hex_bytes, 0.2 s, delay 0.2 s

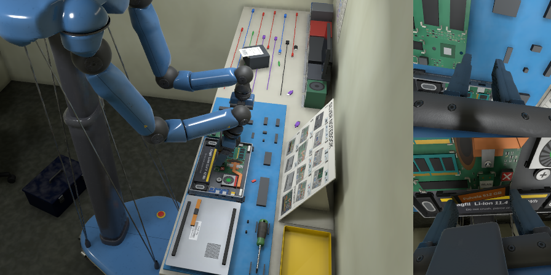R 36 1194 1216, -35 94 4, -4 3 -100, 79. L 136 1169 1410, 0 100 0, 98 0 -20, 32. Base. Camera 1259, -1 67 74, 100 1 0

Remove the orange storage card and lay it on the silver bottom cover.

772A4381074E8726D73F4800800800800800800A77800800800
